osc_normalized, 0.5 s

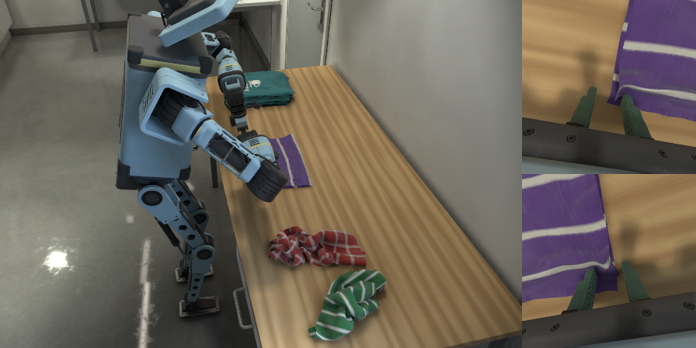R 296 -157 806, 18 -1 -98, -8 -100 -1, 37. L 308 167 804, 18 -1 -98, -8 -100 -1, 37. Base. Camera 11 -1373 1893, 18 75 -64, 97 -23 0

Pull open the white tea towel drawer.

[-0.017, -0.035, 0.204, 0.000, 0.000, 0.000, 0.27, -0.024, 0.032, 0.205, 0.002, 0.011, 0.001, 0.28, 0.000, 0.000, 0.000]
